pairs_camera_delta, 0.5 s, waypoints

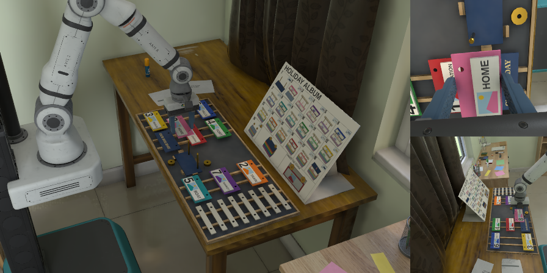R -80 -32 1724, -1 80 60, -92 23 -32, 57. Camera 1112, 1 -80 -60

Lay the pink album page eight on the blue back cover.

position x=+7 y=+64 z=-98 rotation rx=-0.3 ry=+0.0 rz=+0.0 grip=-15
